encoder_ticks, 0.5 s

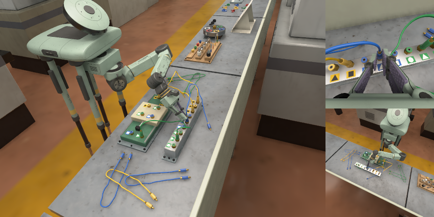R joints -55 104 77 131 114 73 -70, 734 -116 100, 70 -14 -70, -23 -97 -3, 13. Torso joints 592. Base. Camera 1076 -945 893, -38 68 -63, 90 42 -9
1422,3237,2919,3539,3341,2884,1249,13,592,0,0,2048

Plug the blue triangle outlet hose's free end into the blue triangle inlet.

1419,3236,2915,3542,3342,2883,1250,24,592,0,0,2048
